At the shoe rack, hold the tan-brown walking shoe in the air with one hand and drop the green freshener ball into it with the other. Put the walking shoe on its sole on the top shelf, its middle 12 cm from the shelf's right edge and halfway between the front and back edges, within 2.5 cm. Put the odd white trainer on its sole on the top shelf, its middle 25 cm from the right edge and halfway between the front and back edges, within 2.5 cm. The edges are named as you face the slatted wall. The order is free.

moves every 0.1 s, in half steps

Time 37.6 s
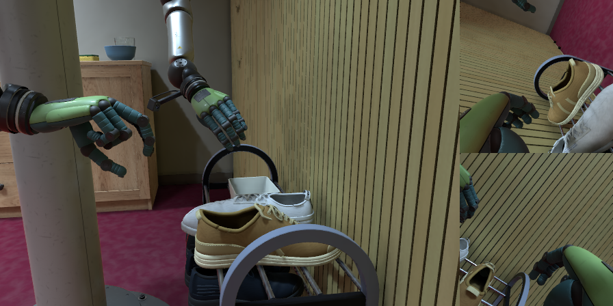C513 R464529373560580505580440507037t515521624i523572625m507573625r490540566l479539559e382440327 L500536436555583492485519597071t515496624i521410625m504410625r487410622l473409608e459441525

done
